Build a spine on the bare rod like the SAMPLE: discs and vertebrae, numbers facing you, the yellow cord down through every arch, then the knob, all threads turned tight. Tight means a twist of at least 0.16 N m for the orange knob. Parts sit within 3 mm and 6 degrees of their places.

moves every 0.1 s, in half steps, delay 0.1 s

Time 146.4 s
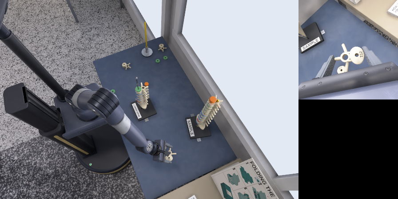C565 R521790295560580494489500401075e451673323

R473404556501504506500
R472408558501508506500
R470412562501510504500
R469412564502514502500
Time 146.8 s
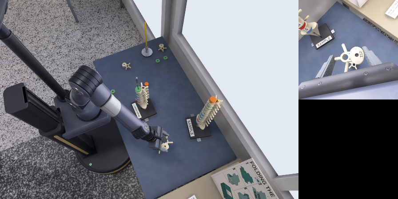C565 R515769307556583491485500401075e437657338

R471414566502516502500
R471416568502518502500
R471418568500520500500
R470420572500522500500
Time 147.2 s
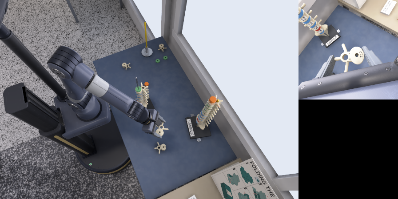C565 R508751321553583485473500404075e419648352

R470422574500526498500
R470426574500528498500
R469428576498528498500
R469432578499530496500
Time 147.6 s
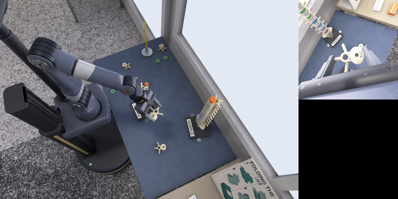C565 R501735337551582474455500411075e400646361

R468434582499534496500
R466438584497534495500
R464442585497534495500
R462446587497536495500
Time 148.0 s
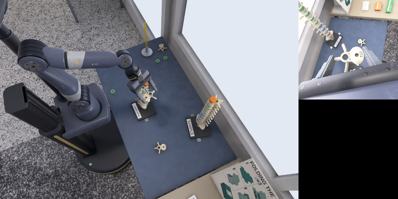C565 R494720355546579460435499424075e390646359

R462450587495538495500
R465460579494534497500
R468472572494530497500
R475488553496522499500
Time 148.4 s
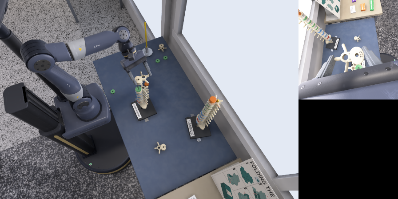C565 R486710372537575446418500443075e394646358

R484500534498514502500
R493504515
R499504506500502500500
hold
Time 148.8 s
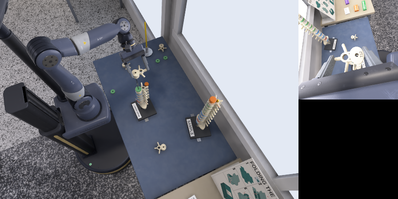C565 R483710378533574441413500451075e399646361

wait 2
R498500498
R498506498
R501514496
R503520496500500502500
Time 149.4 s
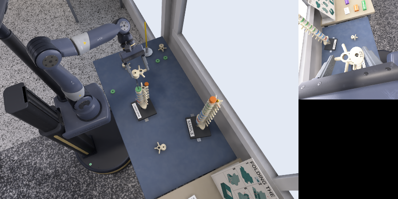C565 R483710378533574441413500451075e399646362

R501522496
R500528498
R500540500
R500554500
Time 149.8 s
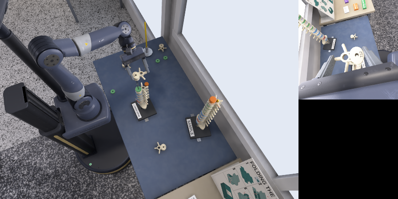C565 R483715378532574441413499451075e401646363

R500570500
R500576500
R500576500
R498568500
